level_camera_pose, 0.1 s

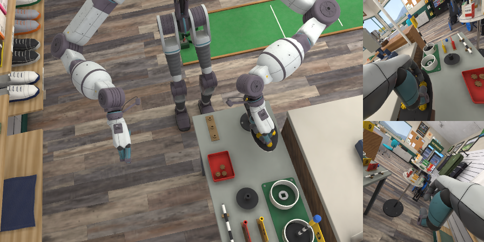R -323 1264 533, 3 93 -37, 16 -37 -91, 13, tips 24 35 134, 26 82 136, 9 54 93. L 223 1321 634, 3 100 -3, -54 4 84, 6, tips 24 -38 133, 27 -75 136, 9 -54 85. Base. Camera 2255, -7 88 48, 100 8 0
R419816383503593463516463409013t500500500i500500500m500500500 L556830409503600497446504584006t500500500i500500500m500500500 B500500500

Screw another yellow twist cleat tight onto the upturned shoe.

R419816383502593463516463409013i500499500 L556831408500600496486504599000t504472484i506528481m500500497
